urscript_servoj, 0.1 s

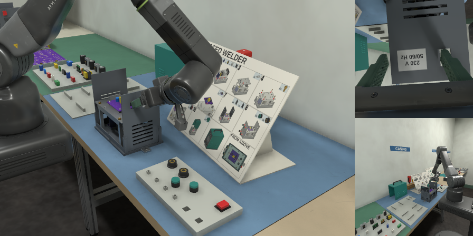R joints 41 52 86 41 91 -150, 389 -160 954, 0 87 -49, -100 0 0, 82. Torso joints 511. Base. Camera -54 -946 1339, 51 74 -44, 82 -57 0
servoj([0.7175, 0.9094, 1.5032, 0.7132, 1.5833, -2.6152])
rq_move(65)
set_torso([0.511])
set_base([0.000, 0.000, 0.0000])

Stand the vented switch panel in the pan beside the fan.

servoj([0.7178, 0.9093, 1.5028, 0.7129, 1.5836, -2.6142])
rq_move(51)
